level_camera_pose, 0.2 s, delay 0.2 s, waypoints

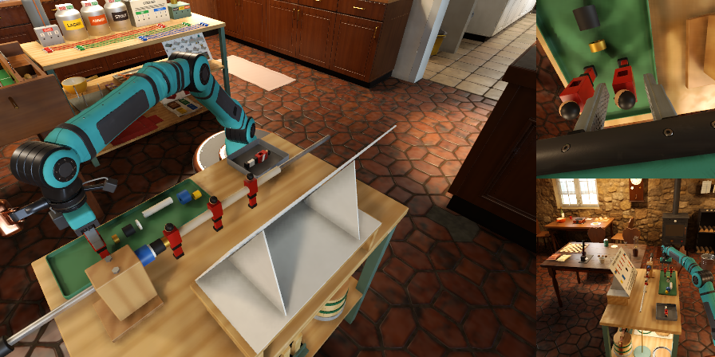R -423 577 437, 0 100 0, 70 0 -72, 44. Base. Camera 672, 0 66 75, 100 0 0
R394644359500600500570500428044 B500500500

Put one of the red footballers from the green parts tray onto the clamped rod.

R394648359500600500570500428044
